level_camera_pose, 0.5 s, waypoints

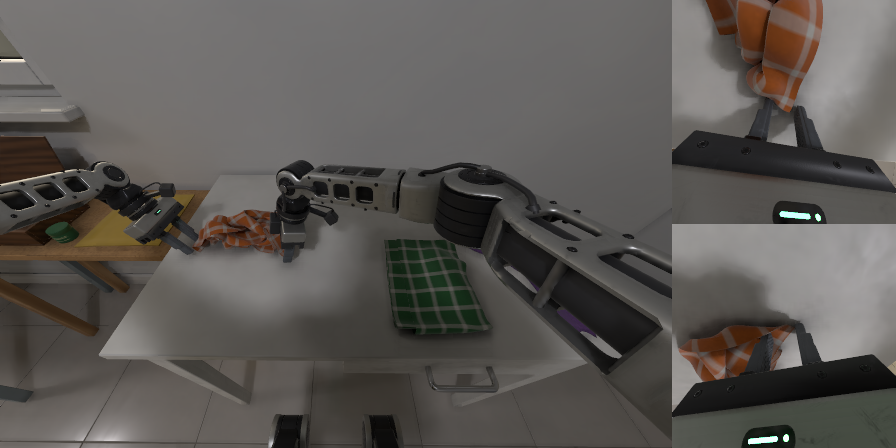R -122 440 347, -24 97 -5, 24 1 -97, 32. L -370 439 371, 47 88 -5, -10 0 -100, 31. Base. Head 0 45. Camera 597, 0 70 71, 100 0 0
R469610337476597495524501403032 L408610343547588495490500400031 B500500500 E500500

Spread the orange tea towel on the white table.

R469611340477597495524500403005 L408611347547588495490500400004 E500499
